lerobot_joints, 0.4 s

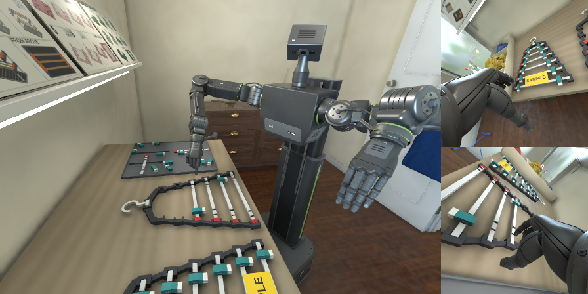R joints 105 57 -127 119 66 -28 27, 472 -155 61, 3 2 -100, 68 74 3, 37, tips 12 6 105, 12 73 105, 5 36 62, -9 34 56, -18 33 50. L joints 27 103 -12 119 91 -64 28, 437 400 270, 0 0 -100, -100 0 0, 81, tips 13 10 103, 18 -89 104, 3 -90 105, -11 -90 102, -24 -88 86. Torso joints 690. Base. Camera 874 490 523, -57 -70 -42, -78 62 4
{"right_j1.pos": 104.8, "right_j2.pos": 56.7, "right_j3.pos": -126.9, "right_j4.pos": 119.2, "right_j5.pos": 66.1, "right_j6.pos": -28.1, "right_j7.pos": 27.1, "right_grip.pos": 45, "right_thumb_x.pos": 12.4, "right_thumb_y.pos": 5.7, "right_thumb_z.pos": 104.8, "right_index_x.pos": 12.3, "right_index_y.pos": 73.3, "right_index_z.pos": 105.2, "right_middle_x.pos": 5.2, "right_middle_y.pos": 36.4, "right_middle_z.pos": 62.2, "right_ring_x.pos": -8.7, "right_ring_y.pos": 33.7, "right_ring_z.pos": 55.5, "right_little_x.pos": -17.8, "right_little_y.pos": 32.9, "right_little_z.pos": 49.7, "left_j1.pos": 27.3, "left_j2.pos": 103.0, "left_j3.pos": -12.3, "left_j4.pos": 118.6, "left_j5.pos": 91.2, "left_j6.pos": -64.5, "left_j7.pos": 28.1, "left_grip.pos": 100, "left_thumb_x.pos": 12.6, "left_thumb_y.pos": 10.4, "left_thumb_z.pos": 103.3, "left_index_x.pos": 17.7, "left_index_y.pos": -89.1, "left_index_z.pos": 104.2, "left_middle_x.pos": 3.3, "left_middle_y.pos": -89.6, "left_middle_z.pos": 105.2, "left_ring_x.pos": -10.5, "left_ring_y.pos": -90.1, "left_ring_z.pos": 102.1, "left_little_x.pos": -23.7, "left_little_y.pos": -87.9, "left_little_z.pos": 85.7, "t1.pos": 690.3, "forward.pos": 0.0, "left.pos": 0.0, "turn_left.pos": 0.0}

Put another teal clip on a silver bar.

{"right_j1.pos": 102.1, "right_j2.pos": 74.0, "right_j3.pos": -122.9, "right_j4.pos": 123.1, "right_j5.pos": 93.7, "right_j6.pos": -33.8, "right_j7.pos": -20.1, "right_grip.pos": 45, "right_thumb_x.pos": 12.3, "right_thumb_y.pos": 6.5, "right_thumb_z.pos": 104.8, "right_index_x.pos": 12.4, "right_index_y.pos": 73.2, "right_index_z.pos": 105.2, "right_middle_x.pos": 5.2, "right_middle_y.pos": 36.4, "right_middle_z.pos": 62.3, "right_ring_x.pos": -8.8, "right_ring_y.pos": 33.6, "right_ring_z.pos": 54.9, "right_little_x.pos": -17.6, "right_little_y.pos": 32.9, "right_little_z.pos": 49.0, "left_j1.pos": 27.3, "left_j2.pos": 103.0, "left_j3.pos": -12.3, "left_j4.pos": 118.7, "left_j5.pos": 91.1, "left_j6.pos": -64.4, "left_j7.pos": 28.2, "left_grip.pos": 100, "left_thumb_x.pos": 12.6, "left_thumb_y.pos": 10.4, "left_thumb_z.pos": 103.3, "left_index_x.pos": 17.7, "left_index_y.pos": -89.1, "left_index_z.pos": 104.2, "left_middle_x.pos": 3.3, "left_middle_y.pos": -89.6, "left_middle_z.pos": 105.2, "left_ring_x.pos": -10.5, "left_ring_y.pos": -90.1, "left_ring_z.pos": 102.1, "left_little_x.pos": -23.7, "left_little_y.pos": -87.9, "left_little_z.pos": 85.7, "t1.pos": 690.6, "forward.pos": 0.0, "left.pos": 0.0, "turn_left.pos": 0.0}
